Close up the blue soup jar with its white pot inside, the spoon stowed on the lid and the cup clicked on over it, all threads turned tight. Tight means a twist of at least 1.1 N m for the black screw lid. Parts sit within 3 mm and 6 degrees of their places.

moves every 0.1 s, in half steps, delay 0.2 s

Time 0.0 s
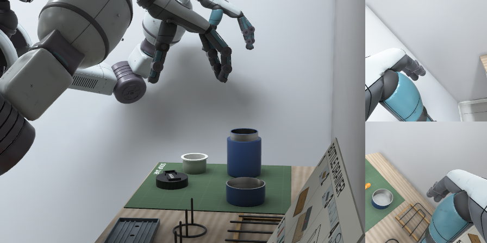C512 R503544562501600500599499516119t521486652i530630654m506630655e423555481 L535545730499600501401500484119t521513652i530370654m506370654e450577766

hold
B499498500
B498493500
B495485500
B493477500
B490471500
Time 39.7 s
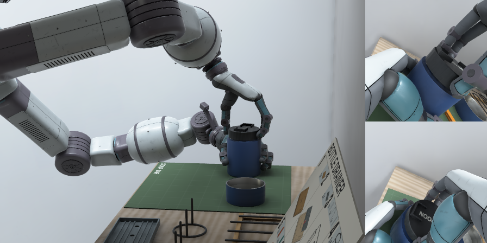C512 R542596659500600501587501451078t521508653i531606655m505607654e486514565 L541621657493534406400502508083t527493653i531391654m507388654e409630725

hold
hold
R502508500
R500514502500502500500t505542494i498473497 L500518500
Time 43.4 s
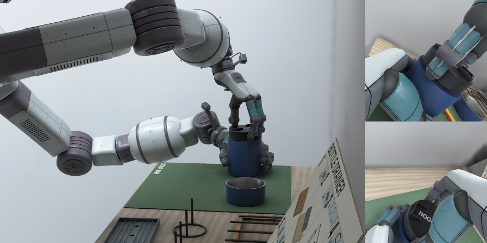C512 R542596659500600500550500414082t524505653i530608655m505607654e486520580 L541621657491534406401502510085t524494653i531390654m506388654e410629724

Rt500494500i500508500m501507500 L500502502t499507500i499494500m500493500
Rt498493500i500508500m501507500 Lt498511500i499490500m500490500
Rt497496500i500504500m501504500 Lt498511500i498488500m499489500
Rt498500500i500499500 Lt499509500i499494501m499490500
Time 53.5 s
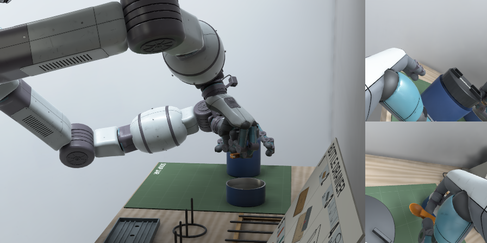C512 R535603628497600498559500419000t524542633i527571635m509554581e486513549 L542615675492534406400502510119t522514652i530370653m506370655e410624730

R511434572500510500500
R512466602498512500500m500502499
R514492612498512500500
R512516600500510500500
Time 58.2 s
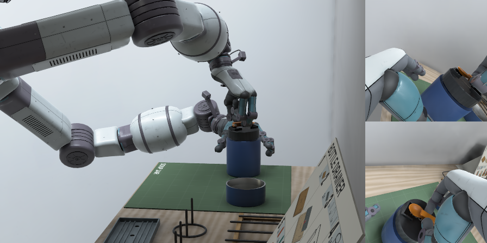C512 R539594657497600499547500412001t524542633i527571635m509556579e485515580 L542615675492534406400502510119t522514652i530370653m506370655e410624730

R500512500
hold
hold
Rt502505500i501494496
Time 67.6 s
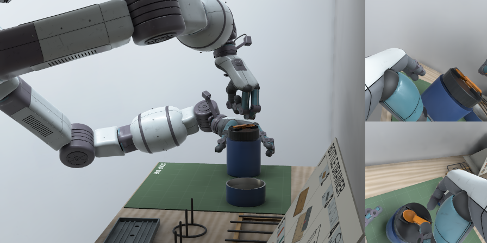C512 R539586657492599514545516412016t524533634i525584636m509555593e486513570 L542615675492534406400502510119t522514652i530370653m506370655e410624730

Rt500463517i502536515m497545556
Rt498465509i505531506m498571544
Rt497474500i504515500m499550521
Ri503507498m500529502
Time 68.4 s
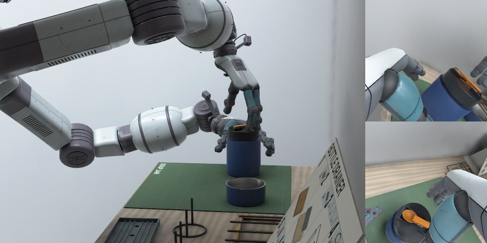C512 R539586657492599514545516412119t522487652i530630653m505629654e486513570 L542615675492534406400502510119t522514652i530370653m506370655e410624730

R500488476498502500500t500503501i500497501m500497500 L500496500
R499478450496504498500t500501501i500498501m500498500 L500492502
R497478420494504498500 L500488502
R496490402494504498500e491462426 L500488502498500500500
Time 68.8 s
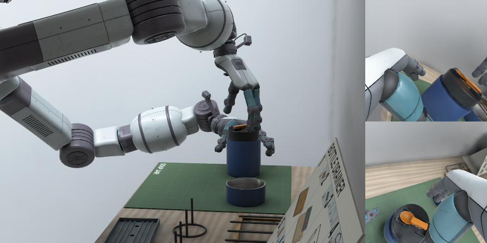C512 R539584653493599513544515412119t522488652i530628654m505628654e486511566 L542614675492534406400502510119t522514652i530370653m506370655e410624731

R496502394494506498500e485452424 L500486502
R496508396494506498500e487466426 L500486504
R496518400492506498500e491488428 L500484504498500498500
R498530400492504498500 L500486504
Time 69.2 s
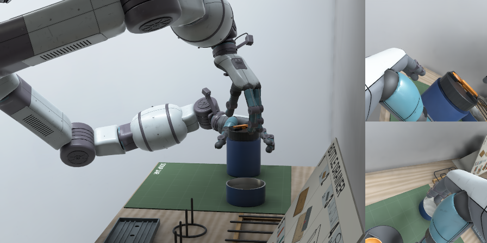C512 R538584634495599510542511410119t522488652i530628654m505628654e484505554 L542612675492533406400502510119t522514652i530370653m506370655e411624731

R498542406492504498500 L502486502
R499552412492506498500 L502484502
R497566428492506498500 L500488500498500500500
R497576442494504498500 L500490502
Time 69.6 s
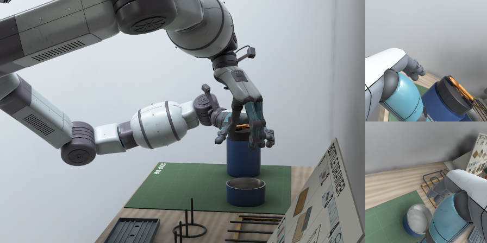C512 R538590614497600505539506408119t522488652i530628654m505628654e482505539 L542608676492532406401503509119t522514652i530370653m506370655e411623731

R497576466494504498500e508532492 L500490502
R500564482494504498500e508524506 L500490502
R498538496
hold
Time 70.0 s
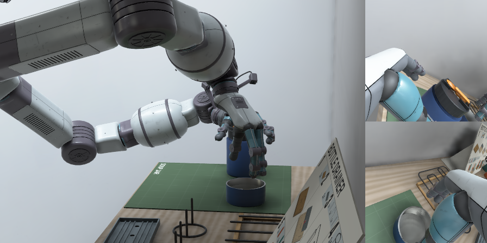C512 R538605604499600501536501407119t522488652i530628654m505628654e483511532 L542606676492532405400503509119t522514652i530370653m506370655e411622732

R500498500
hold
R500504500t499505501i500498500m500498500
R500522498t499506501i500495500m500495500
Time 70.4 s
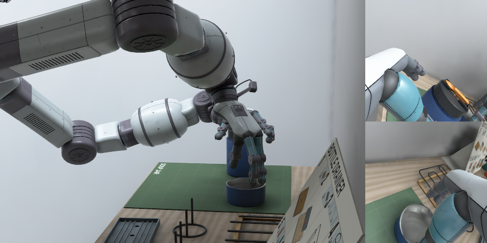C512 R537608603499600500535500406119t522488652i530628654m505628654e484513533 L542606676492532405400503509119t522514652i530370653m506370655e411622732

R498540494t500503500i500498500m500499500 L500500500
R498544494t500509502i500496502m500497501
R498536496t500501500i500499500m500498500
R500520500t500499500
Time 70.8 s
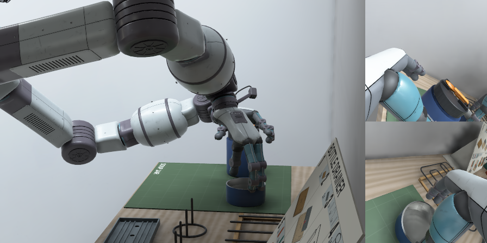C512 R537614603499600500535500406111t521493653i530624654m505625654e484515533 L542606676492532405400503509119t522514652i530370653m506370655e411622732

hold
R500500500
hold
Rt500501500i500498500m500498500
Rt500505500i500494500m500494500
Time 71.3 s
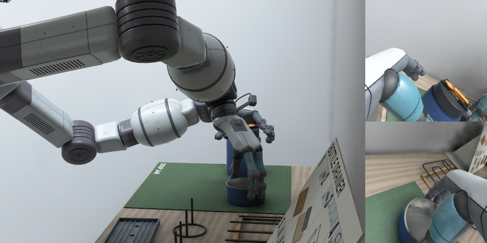C512 R537617602499600500535500406109t521493653i530623654m505623654e485518534 L542606676492532405400503509119t522514652i530370653m506370655e411622732

Rt500508500i500491500m500491500
Rt500510500i500490500m500490500
Rt500510500i500495500m500495500
Rt500498500i501500500m500495500
Rt500503500i500496500m500499500
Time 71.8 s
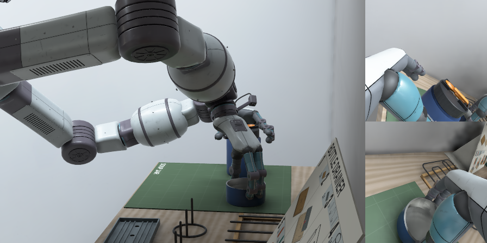C512 R537617602499600500535500406092t521501653i530613654m506613654e485518534 L542606676492532405400503509119t522514652i530370653m506370655e411622732

Rt500510501i500491501m500497500
Rt501519501i499488501m500496500
Rt501519501i499488501m500495500
R500496500t501519500i500487500
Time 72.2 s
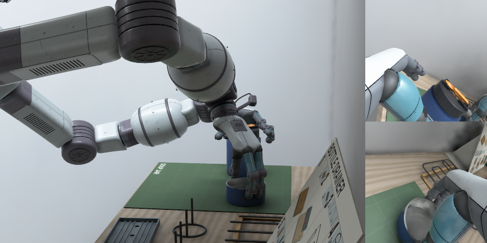C512 R537617602499600500535500406090t521502653i530612655m506611654e485518534 L542606676492532405400503509119t522514652i530370653m506370655e411622732

R500478500504500500500 L500494500
R500458500508500500500m501494499 L500486500498500500500
R500452504520500500500 L500478500498500498500
R500458510532502499500 L500474500498498498500
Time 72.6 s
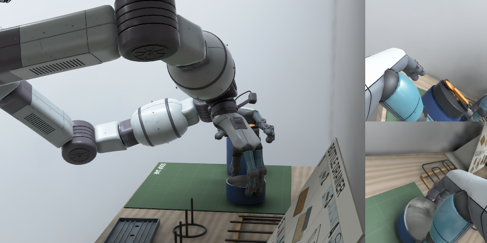C512 R537615602499600501535501406089t521502653i530612655m505611654e484517533 L542605676492531405400503509119t522514652i530370653m506370655e411622732

R504466510538502501500e479500430 L500472498498498498500
R504468514540502501500e479504434 L500470496
R504468516540502501500e477508432 L502468496496500500500
R502470518540502501500e479514438 L502462496496500498500
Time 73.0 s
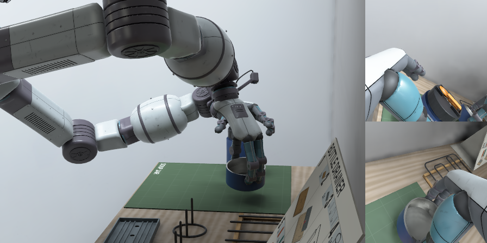C512 R537606605499597523535521409089t521502653i530612654m506611654e481515522 L542600676493530405400505508119t522514652i530370653m506370655e412621732

R502472516538502501500 L500464494496500498500
R502472518540502501500 L500464492
R504472518540502499500 L500468492496500500500
R504474518540500499500 L500466490496500498500
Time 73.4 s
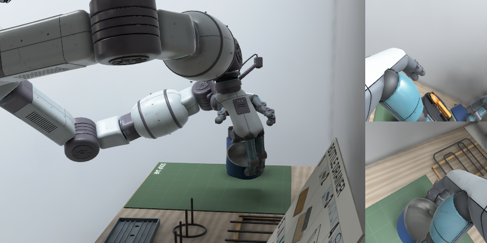C512 R538599611499586551533548419089t521502653i530612654m506611654e476519507 L543591675494528404401506508119t522514652i530370653m506370655e414619733

R502474520540500501500 L500466488496500498500
R502474520540502501500 L500466486
R502476520540502501500e479530458 L500468484496500498500
R502476520540502499500e479526460 L500470482
